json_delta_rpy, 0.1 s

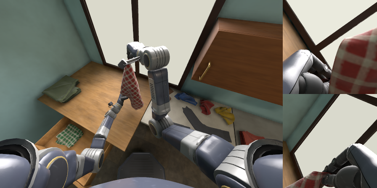R 566 57 1243, 48 22 -85, 76 37 53, 0, tips 16 43 126, 23 52 126, 4 52 128, -13 47 121, -28 49 110. L 596 84 908, 39 -92 7, -92 -39 0, 0, tips 14 -47 122, 23 -52 126, 4 -47 125, -12 -47 122, -28 -49 110. Base. Head 0 52. Camera 109 1 1527, 62 0 -79, 0 -100 0

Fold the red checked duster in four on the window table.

{"right": {"position": {"x": -0.6, "y": 0.0, "z": 0.4}, "rotation": {"roll": 0.0, "pitch": 0.0, "yaw": 3.7}}, "left": {"position": {"x": 1.5, "y": -0.3, "z": 0.8}}}
